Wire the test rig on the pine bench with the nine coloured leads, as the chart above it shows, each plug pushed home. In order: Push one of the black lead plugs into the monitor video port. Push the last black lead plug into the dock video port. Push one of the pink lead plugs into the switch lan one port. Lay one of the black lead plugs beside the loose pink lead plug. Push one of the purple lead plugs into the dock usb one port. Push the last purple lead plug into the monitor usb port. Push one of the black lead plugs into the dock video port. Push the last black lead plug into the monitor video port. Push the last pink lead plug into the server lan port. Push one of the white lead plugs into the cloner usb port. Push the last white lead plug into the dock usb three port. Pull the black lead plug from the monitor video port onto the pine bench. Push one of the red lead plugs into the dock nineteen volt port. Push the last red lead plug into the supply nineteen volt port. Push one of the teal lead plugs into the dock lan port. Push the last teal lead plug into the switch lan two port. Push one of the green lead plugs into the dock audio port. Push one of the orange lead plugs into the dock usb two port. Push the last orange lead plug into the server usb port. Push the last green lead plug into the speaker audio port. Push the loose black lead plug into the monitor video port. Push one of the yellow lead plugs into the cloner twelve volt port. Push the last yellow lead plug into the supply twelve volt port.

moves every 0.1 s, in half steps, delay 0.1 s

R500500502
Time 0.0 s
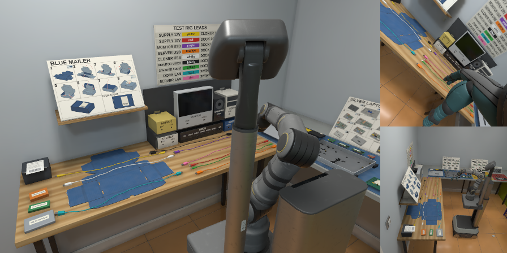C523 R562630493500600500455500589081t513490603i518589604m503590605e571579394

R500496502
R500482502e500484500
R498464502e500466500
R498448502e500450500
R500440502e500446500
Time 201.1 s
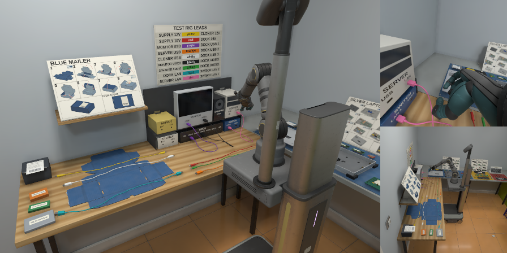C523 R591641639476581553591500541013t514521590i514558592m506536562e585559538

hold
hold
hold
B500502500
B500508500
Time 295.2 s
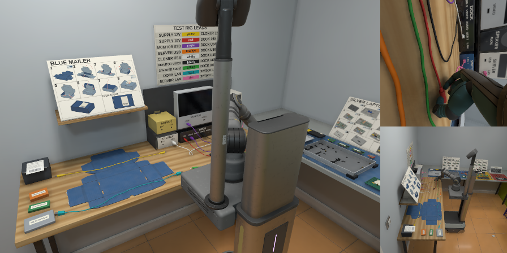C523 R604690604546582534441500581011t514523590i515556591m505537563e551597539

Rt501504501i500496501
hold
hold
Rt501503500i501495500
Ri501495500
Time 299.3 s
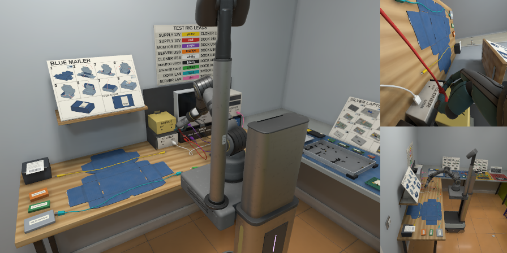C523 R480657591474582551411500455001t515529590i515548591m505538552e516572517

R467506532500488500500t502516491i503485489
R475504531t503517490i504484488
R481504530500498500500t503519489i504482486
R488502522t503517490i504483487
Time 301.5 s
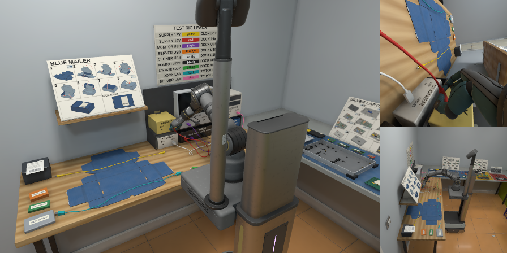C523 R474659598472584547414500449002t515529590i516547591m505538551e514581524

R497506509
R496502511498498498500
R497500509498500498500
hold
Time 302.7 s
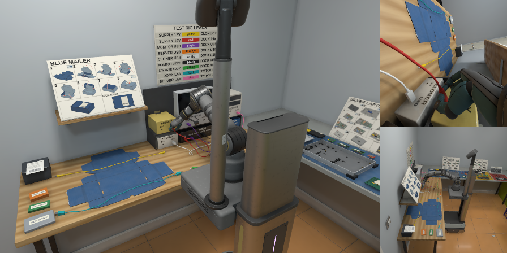C523 R473660600473586544414500448002t515529590i516547591m505538551e513584525

R495496509
R495496509
R496498511
R496498511
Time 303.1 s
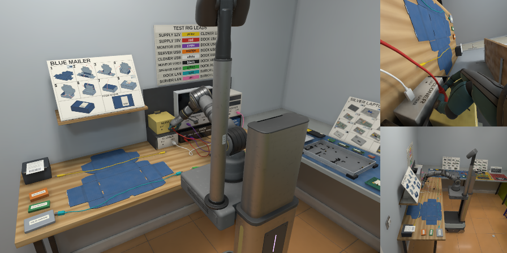C523 R473660601474586544414500449002t515529590i516547591m505538551e513585526

hold
Rt501509497i502490494m500500501
R499500504t501511496i503488492
Rt501513494i503486490
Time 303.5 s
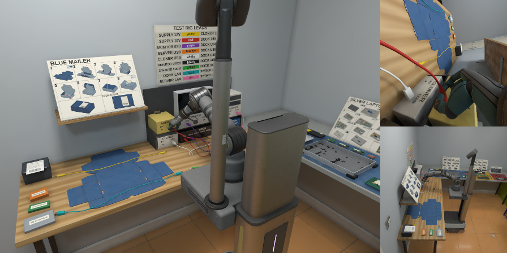C523 R472660602474586544414500449002t516529590i515548591m505538552e513586526

Rt501515493i503485489
Rt501517491i504483487
Rt502519490i505482486
Ri504481485
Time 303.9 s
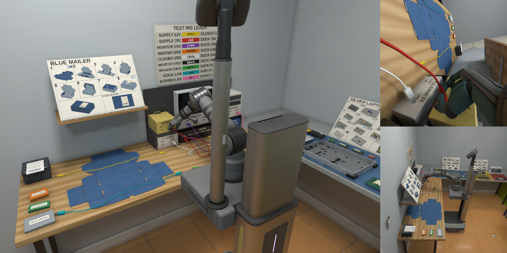C523 R472660602474586544414500449001t516529589i516548591m505538552e513586526

Rt502518490
R501496506500498500500
R499496508500494500500
R500494510500490502500
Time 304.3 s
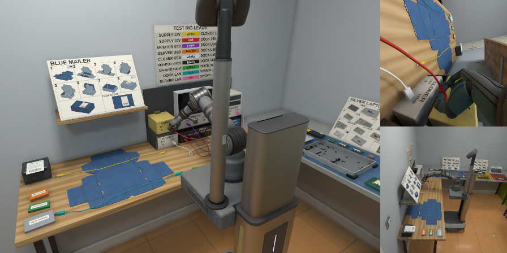C523 R472660602474586544414500448001t516529590i516548591m505538552e513586527

R498494513500488502500
R498492513500486502500
R497494515500486500500
R495494515502488500500
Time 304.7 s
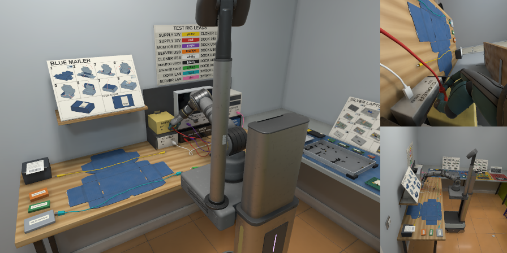C523 R472659602470586541419499442001t516530589i516548591m505538552e514589529

R493496516502490500500
R493496516
R495496515500494500500t499516492
R496496513
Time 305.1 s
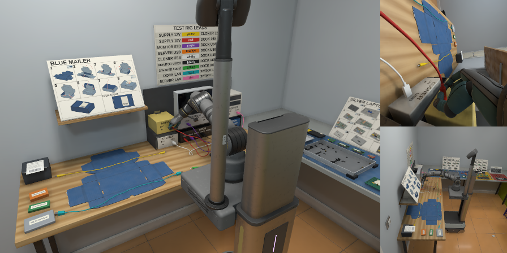C523 R471659604468586540422500437000t518531589i516548591m505538552e515592531

R496496511500496502500
hold
hold
hold
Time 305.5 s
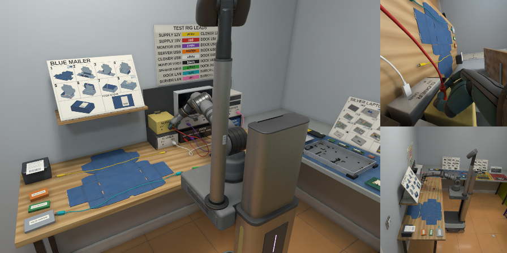C523 R471659604466586539424500435000t518531589i516548591m505538552e516594531

R499496506t500517490i504482487
R502496502t499513493i503485491
R504496499t500505498i501494498
R504496499t500499500i501500500
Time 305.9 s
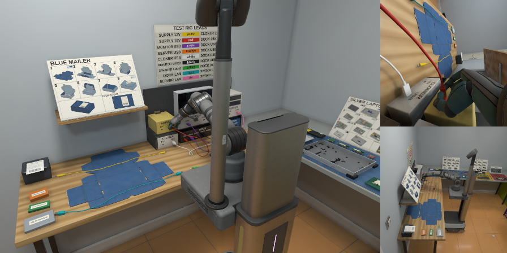C523 R471659604466585539424500436000t518530589i515548592m505538552e515592531

Rt500499500i500501500
Rt500498500i500501499
R502498500t500498500i500501499
Rt499495500i499505499m500500502
Rt498494501i499506499m500499505
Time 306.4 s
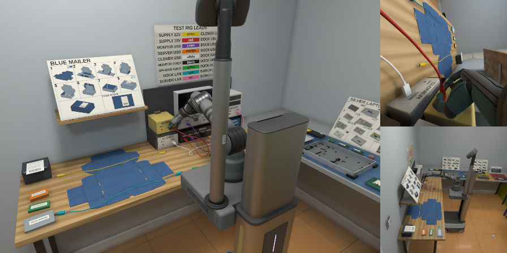C523 R471658604466585539424500436004t518528589i516551592m505538552e515592531

Rt497496501
Ri499502500m500500505
R500496500m500500505
R502488498t499500500
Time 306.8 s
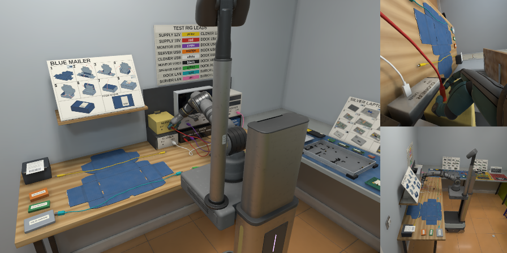C523 R471658604466585539424500436011t516523590i514557591m505537558e515592531

R505474495m500499503
R510456488
R515442481m500500501
R524440465
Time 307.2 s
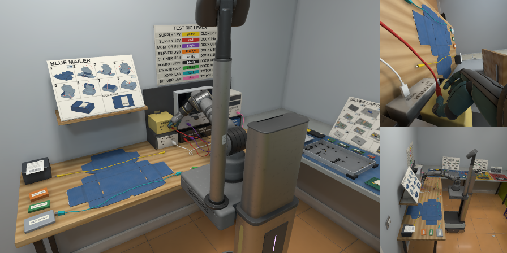C523 R472653602466585540424500436011t515523590i514557591m505536562e516587528

R535450445
R548462425
R553470411
R552476414
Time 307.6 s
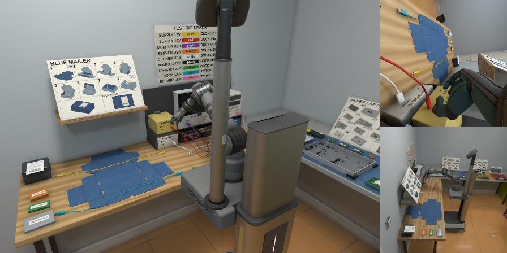C523 R479645592466585540423500436011t515523590i514557591m505537562e517573519

R545480423
R533486443
R522492464
R511496482
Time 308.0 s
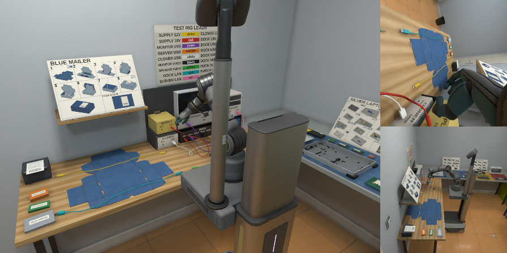C523 R486642580466585540423500436011t515523590i514557591m505537562e521564510

hold
hold
hold
B500501500
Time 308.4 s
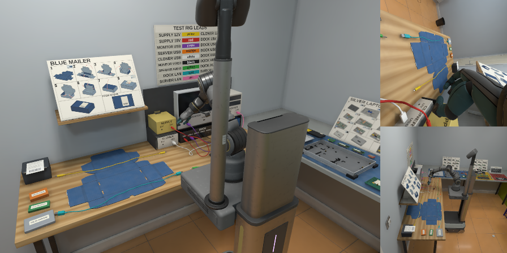C523 R487641578466585540424500436011t515523590i514557591m505537562e521563510

B500509500
B500523500
B500539500
B500551499
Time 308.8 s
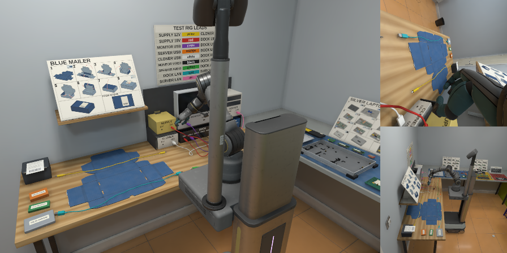C523 R481641574466585539424499436011t515523590i514557591m505537562e514563506

B499558499
B499558499
B499552500
B500540500
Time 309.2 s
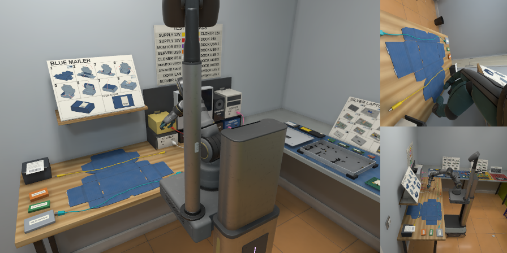C523 R461641563466585540423500436011t515523590i514557591m505537562e495563494

B500523500
hold
hold
hold
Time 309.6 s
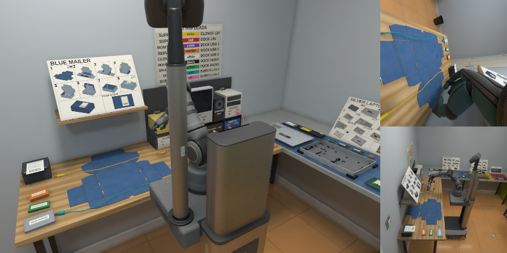C523 R456641560466585539423499436011t515523590i514557591m505537562e490563492

hold
hold
hold
hold
R496512499496506501500t499498500i500501500
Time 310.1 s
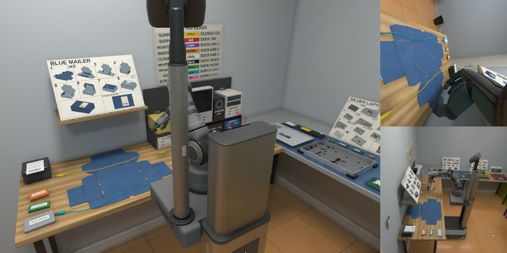C523 R456641560466585539423500436011t515523590i514557591m505537562e490563492

R491528495492512503500
R482556491487520504500
R474574488483524507500
R462584482477530508500
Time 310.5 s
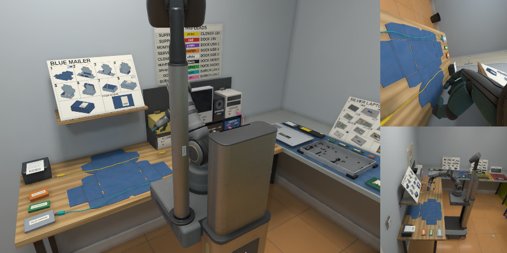C523 R454647559468587538419495442013t514521590i514557591m505537562e488566493

R453582478475532508500
R444570471475536508500
R437556466475536508500
R428536460473536509500
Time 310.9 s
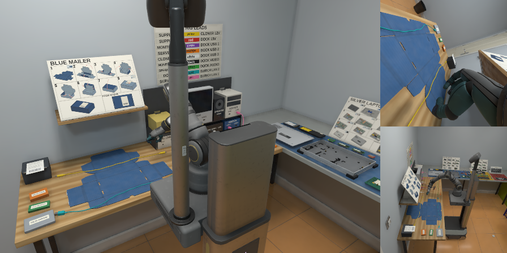C523 R445662555470590530409483461013t514521590i514557591m505537562e484570496

R421518457473536509500
R412498453473536509500
R405484448475536508500
R401474445475536508500
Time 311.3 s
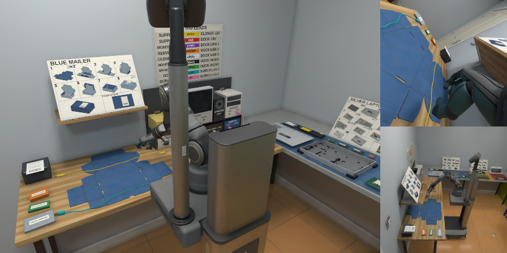C523 R431665547471593522405474486013t514521590i514557591m505537562e481569492

R400470443475536508500
R404472440473538509500
R407476435473538509500
R414482428473536511500e484488454
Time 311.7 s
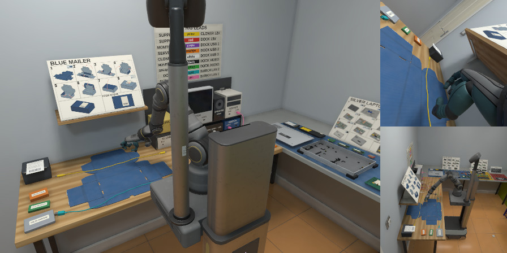C523 R414660536470595513406469512013t514521590i514557591m505537562e479565484

R421488423475536510500
R432496415475536510500
R439502409473536509500
R446510402473536509500
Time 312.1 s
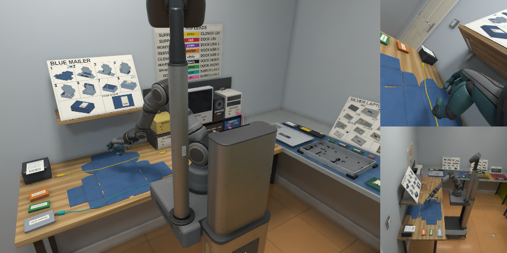C523 R400658522467594505413467537013t514521590i514557591m505537562e476564476

R453516397473536509500
R458522392475538508500
R460524391473538509500
R462524389473538509500e468522402
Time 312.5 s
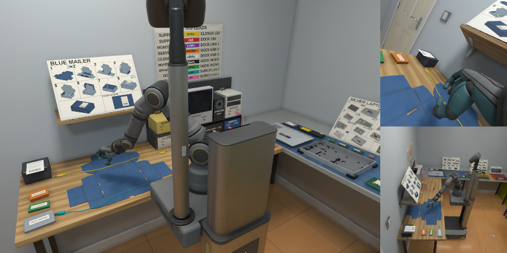C523 R391662503462593497426471561013t514521590i514557591m505537562e470565463

R462524389473538509500
R462524389475536508500
R462524391475536510500
R465524396475536510500
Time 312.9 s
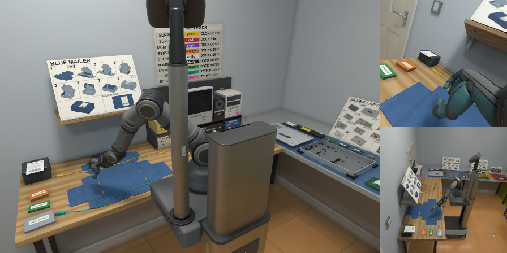C523 R384666483457590492443480579013t514521590i514557591m505537562e466571445

R469526406477536508500e502572364
R469524416479530508500e508580373
R467526429483524507500e500564421
R467530443485520507500
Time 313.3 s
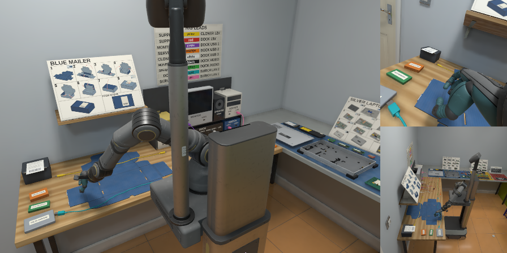C523 R377670466450586489461489591013t514521590i514557591m505537562e467583424

R472538454485520505500
R473544460485520505500
R473550462485520505500
R481548475489516504500
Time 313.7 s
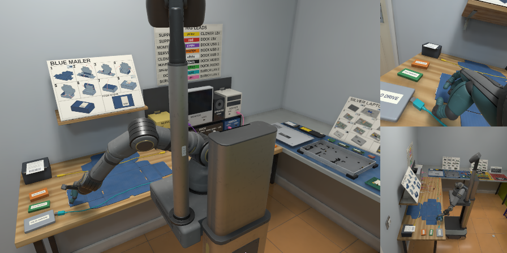C523 R372677457446583488472496596013t514521590i514557591m505537562e461587428

R490538488
R498522498
hold
hold
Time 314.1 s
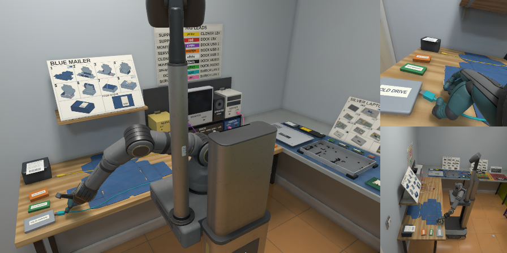C523 R370684454445582488477499597013t514521590i514557591m505537562e459592428

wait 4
R501498504
hold
hold
hold
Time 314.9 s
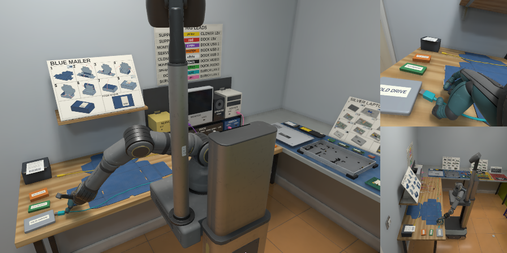C523 R370684455444582487477499597013t514521590i514557591m505537562e459592428

R490506500498502500500
R479514496498504500500
R471522495
R473526495498504502500
R481526497
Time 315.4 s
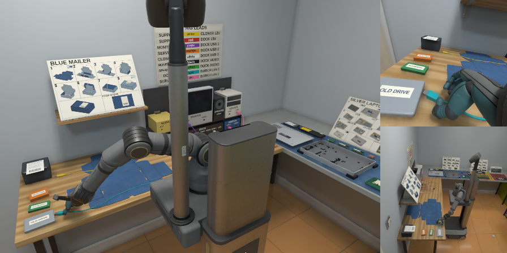C523 R366686454444582488479500598013t514521590i514557591m505537562e456596431

R490526500
R496520499
R498514500
R500508500
